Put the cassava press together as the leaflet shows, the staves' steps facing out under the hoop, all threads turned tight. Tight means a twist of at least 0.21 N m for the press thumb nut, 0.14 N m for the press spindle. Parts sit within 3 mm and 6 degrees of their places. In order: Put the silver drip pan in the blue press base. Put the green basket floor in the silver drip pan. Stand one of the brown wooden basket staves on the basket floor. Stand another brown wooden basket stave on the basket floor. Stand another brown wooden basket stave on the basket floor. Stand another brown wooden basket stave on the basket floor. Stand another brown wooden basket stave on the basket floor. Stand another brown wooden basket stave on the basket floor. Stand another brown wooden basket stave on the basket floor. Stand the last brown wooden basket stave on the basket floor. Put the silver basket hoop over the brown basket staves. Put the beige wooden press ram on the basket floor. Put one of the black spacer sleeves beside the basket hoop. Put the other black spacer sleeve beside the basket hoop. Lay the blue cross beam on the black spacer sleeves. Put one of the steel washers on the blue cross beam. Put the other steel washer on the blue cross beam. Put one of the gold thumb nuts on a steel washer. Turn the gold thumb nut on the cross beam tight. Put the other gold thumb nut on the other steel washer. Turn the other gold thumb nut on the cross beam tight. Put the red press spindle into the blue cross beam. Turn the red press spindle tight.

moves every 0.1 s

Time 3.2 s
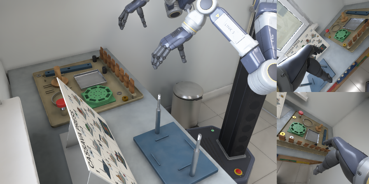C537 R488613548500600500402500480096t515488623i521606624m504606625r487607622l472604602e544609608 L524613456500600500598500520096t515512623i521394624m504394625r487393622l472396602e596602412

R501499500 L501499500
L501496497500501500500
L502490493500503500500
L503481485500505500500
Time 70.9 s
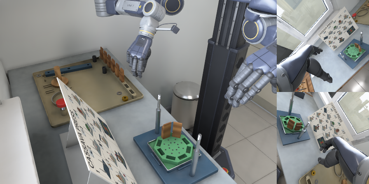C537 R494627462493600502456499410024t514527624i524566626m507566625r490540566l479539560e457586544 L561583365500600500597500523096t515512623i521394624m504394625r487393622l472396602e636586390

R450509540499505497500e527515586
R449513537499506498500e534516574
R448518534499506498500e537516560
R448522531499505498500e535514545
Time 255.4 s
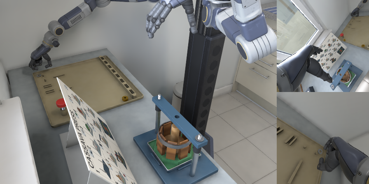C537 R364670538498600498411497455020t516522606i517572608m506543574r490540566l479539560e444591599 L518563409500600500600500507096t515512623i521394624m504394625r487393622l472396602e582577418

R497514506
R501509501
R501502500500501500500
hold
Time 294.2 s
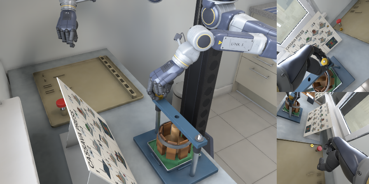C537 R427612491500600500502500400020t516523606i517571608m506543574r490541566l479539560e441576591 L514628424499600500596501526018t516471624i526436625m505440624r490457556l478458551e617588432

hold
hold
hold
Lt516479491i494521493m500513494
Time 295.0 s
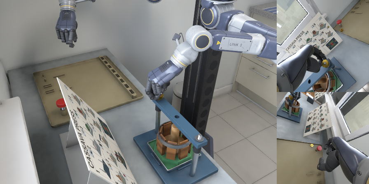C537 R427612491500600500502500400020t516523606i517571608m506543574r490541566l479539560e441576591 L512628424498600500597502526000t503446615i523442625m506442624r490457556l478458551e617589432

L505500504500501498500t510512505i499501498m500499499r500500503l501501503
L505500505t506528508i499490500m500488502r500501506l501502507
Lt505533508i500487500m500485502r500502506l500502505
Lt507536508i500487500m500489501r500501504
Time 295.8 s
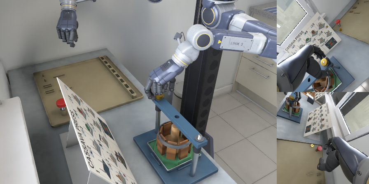C537 R427612491500600500502500400020t516523606i517571608m506543574r490541566l479539560e442576591 L514628425500600500597500525047t515490624i524428625m506427626r490459564l478461558e617588432

L501499500t498487500r500500502
L501497501r500501501
L501496501r500501501l500500501
L501492502t499497500
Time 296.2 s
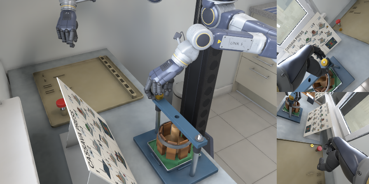C537 R427612491500600500502500400020t516523606i517571608m506543574r490541566l479539560e441576591 L513627425500600500597500525036t515480624i524428625m506428625r490460566l479461559e616588432

L500486502t499500500i500499500m500498500
L497487506
L492493513500499500500t500501500
L485502524500498500500e483492489
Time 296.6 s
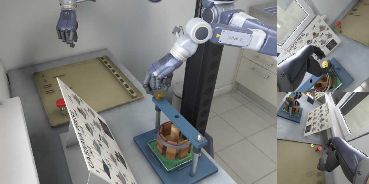C537 R427612491500600500502500400020t516523606i517571608m506543574r490541566l479539560e441576591 L512623427500600500597500526038t515480624i524427625m506427625r490460566l479461560e614585430

L479511534500497500500e475495484
L474518540500497500500e462501481
L471520544500497500500e453506479
L470520546499497501500e442507482
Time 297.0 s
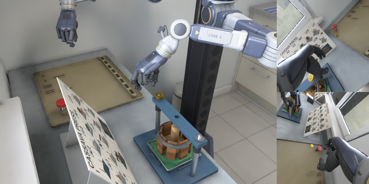C537 R427612491500600500502500400020t516523606i517571608m506543574r490541566l479539560e441576591 L500630443501600500595500530038t515480624i524427625m506426625r490460566l479461560e599585422

L470522546500496500500e435513486
L467522542500496500500e431514492
L462523537500496501500e431518500
L456524527500496501500e435516507
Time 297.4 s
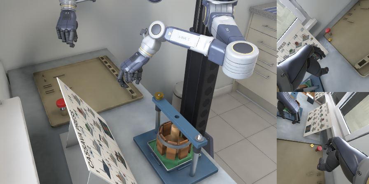C537 R427612491500600500502500400020t516523606i517571608m506543574r490541566l479539560e441576591 L485640461500600500594500535038t515480624i524427625m506426625r490460566l479461560e569591418

L452525517500496500500
L450524505500496500500
L449522495500496501500
L448521488500497501500e467508515
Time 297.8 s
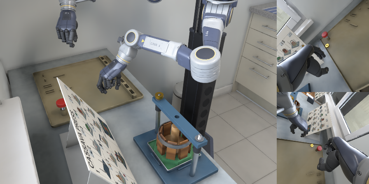C537 R427612491500600500502500400020t516523606i517571608m506543574r490541566l479539560e441576591 L462651464501600500591499541038t515480624i524427625m506426625r490460566l479461560e547598424

L448521485500497501500e468505516
L449520484500497501500e468506519
L450519484500497501500e467506522
L457518486500497501500e471506522
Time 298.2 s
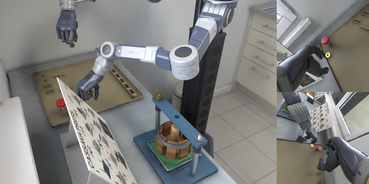C537 R427612491500600500502500400020t516523607i517571608m506543574r490541566l479539560e441576591 L439661458501600500589499545038t515480624i524427625m506426625r490460566l479461560e532600433

L467517489500497502500e479507519
L480516493
L493514496
L500510497
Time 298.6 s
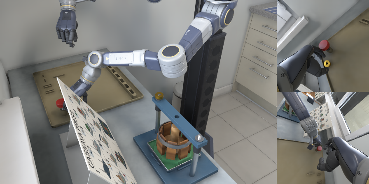C537 R427612491500600500502500400020t516523606i517571608m506543574r490541566l479539560e441576591 L429669455501600499588500547038t515480624i524427625m506426625r490460566l479461560e526603439

hold
L501499499500500500500
hold
hold
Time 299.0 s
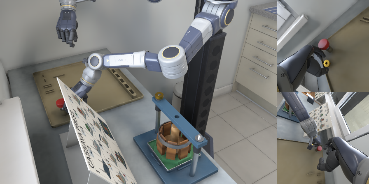C537 R427612491500600500502500400020t516523606i517571608m506543574r490541566l479539560e442576591 L429670455500600500588500547038t515480624i524427625m506426625r490460566l479461560e526603439

L501499500
hold
hold
L502499499
hold
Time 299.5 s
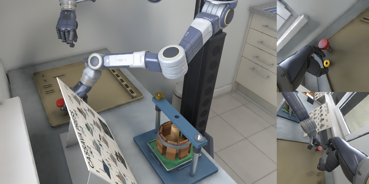C537 R427612491500600500502500400020t516523606i517571608m506543574r490541566l479539560e441576591 L430670454500600500588500547038t515480624i524427625m506426625r490460566l479461560e526603439

hold
L501504500
L502509499t500495500i500504500m500503500
L502512499500499501500i500505500m500504500
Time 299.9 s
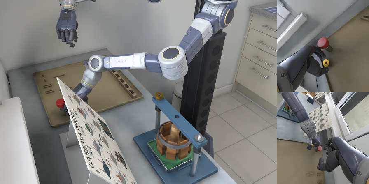C537 R427612491500600500502500400020t516523606i517571608m506543574r490541566l479539560e441576591 L430672454500600500588500547034t515478624i524429625m506428625r490460566l479461560e526604439

L501511499t500495500i500505500m500504500
L501506500500500500500t500495500i500505500m500504500
Li500505500m500504500
Lt500501500i500505500m500504500
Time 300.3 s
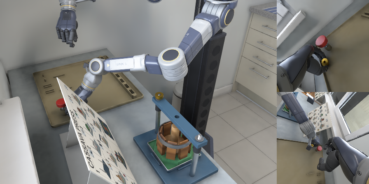C537 R427612491500600500502500400020t516523606i517571608m506543574r490541566l479539560e441576591 L430675454500600500588500548025t515473625i524434626m506433625r490460566l479461560e526606440

Li499500500m500504501
Lm500504501
Li500499500m500505500
Lm500506500
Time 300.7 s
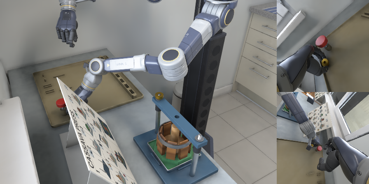C537 R427612491500600500502500400020t516523606i517571608m506543574r490541566l479539560e441576591 L430675454500600500588500548024t515476625i524434626m506438626r490460566l479461560e526606440

Lt500498500i500501500m500501500
Lt501492498i499504499m500502498r500500499l500500499
Lt501488497i499506498m500504497r500500497l500500497
Ll501500497
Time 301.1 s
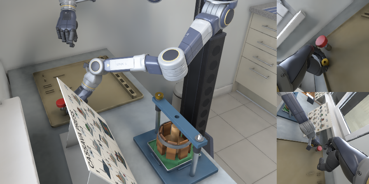C537 R427612491500600500502500400020t516523606i517571608m506543574r490541566l479539560e441576591 L430675454500600500588500548021t515473624i523435625m506439625r490460564l479461558e526606440

Lt501489498i500506499m500505498r500500497
Lt501487497i499507498m500506497r500500497l501499498
Lt501486496i499508498m499507497r500500497l500500498
Lt501484496i499509497m499508497r500500497l500500498
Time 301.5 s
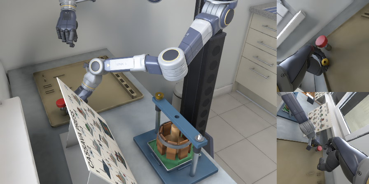C537 R427612491500600500502500400020t516523606i517571608m506543574r490541566l479539560e441576591 L430675454500600500588500548020t515473624i524436625m506440625r490460561l479460555e526606440

L501498501r500500497l500500498
L502491501l500499498
L503480501t501483495r500499498l500499498e500489495
L507466500500499500500t501482495r500499498l500499498e502482490
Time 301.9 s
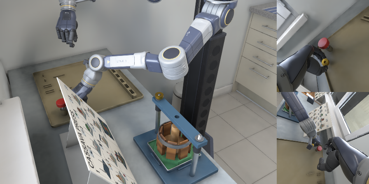C537 R427612491500600500502500400020t516523606i517571608m506543574r490541566l479539560e441575591 L430669454500600500588500548019t515473624i524436625m506440625r490459558l479459553e527604439

L513454501i498509498m500508497e506479486
L518445503500498500500t502481494i498510497r499499499e510477484
L521441503t502479493i498511496m500510496l500499499e512474484
L523440503500498500500r500499499e511472486
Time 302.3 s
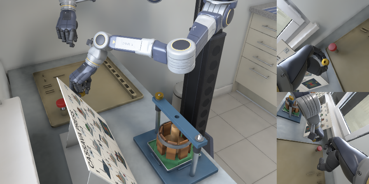C537 R427612491500600500502500400020t516523606i517571608m506543574r490541566l479539560e441576591 L437648455499600499587501550019t515472624i524436625m506440625r490459557l478459551e531594432

L525440501500497499500r500498499e511473488
L530444496501496499500i498511497e516475487
L536450490501495499500e521476486
L543461481500494499500e533482482
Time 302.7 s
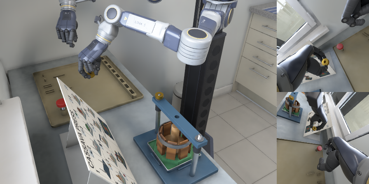C537 R427612491500600500502500400020t516523606i517571608m506543574r490541566l479539560e441576591 L452622453499600500583501556019t515472624i524436625m507440625r490457556l478458551e539582426

L549473473500493500500e541488482
L553485467500492500500e549495483
L554493464501491499500e553501486
L553498463501491499500e554507491
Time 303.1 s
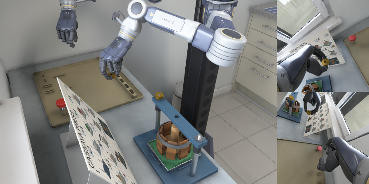C537 R427612491500600500502500400020t516523606i517571608m506543574r490541566l479539560e441576591 L474617438499600500575501566019t515472624i524436625m507440625r490457556l478458551e560580418

L552499463500491499500e556508495
L552500464500491499500e556507500
L552499463500491500500e555505506
L551499462500491500500e555506510
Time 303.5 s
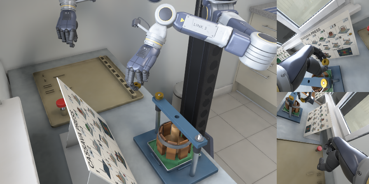C537 R427612491500600500502500400020t516523606i517571608m506543574r490541566l479539560e441575591 L497616421499600500566501576019t515472624i524436625m507440625r490457556l478458551e586583419

L549499460500491499500e551508513
L547499458500491499500e546506516
L544499457500491500500e539506517
L543500456500492500500e532507517
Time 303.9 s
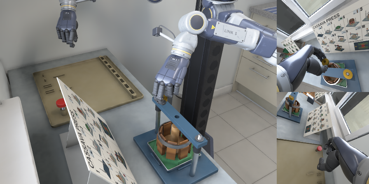C537 R427612491500600500502500400020t516523606i517571608m506543574r490541566l479539560e441576591 L518617402499600500555500584019t515472624i524436625m507440625r490457556l478458551e607586426

L542499454500492500500e526505516
L541498453499491499500e520502513
L538499455499492499500e514503510
L531500463500493500500e509504507
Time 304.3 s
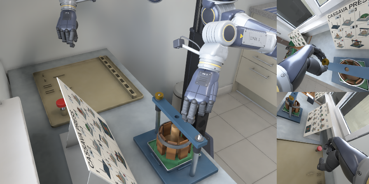C537 R427612491500600500502500400020t516523606i517571608m506543574r490541566l479539560e441576591 L535617382500600500544500590019t515472624i524436625m507440625r490457556l478458551e617588432

L524503473500495500500e506503505
L514509486499497500500e505504504
L505513496
L501509501
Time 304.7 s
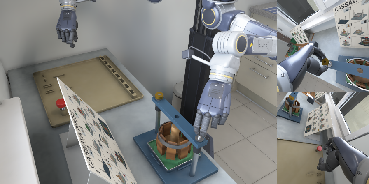C537 R427612491500600500502500400020t516523606i517571608m506543574r490541566l479539560e441576591 L540621376500600500541500591019t515472624i524436625m507440625r490457556l478458551e620590434

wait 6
L500498502
hold
L500499502
hold
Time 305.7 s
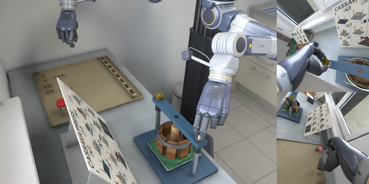C537 R427612491500600500502500400020t516523606i517571608m506543574r490541566l479539560e441576591 L540621376500600500541500591019t515472624i524436625m507440625r490457556l478458551e620591435

L500499502
Lt503480494i498512496
L501501501500500501500
L502503500499500502500
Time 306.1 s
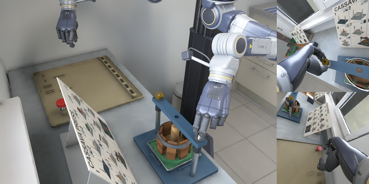C537 R427612491500600500502500400020t516523606i517571608m506543574r490541566l479539560e441576591 L540622376499600500541501591019t516472624i524436625m507440625r490457556l478458551e620591435

L502505500499500502500
L502505501499500502500
L501505501
L501505501
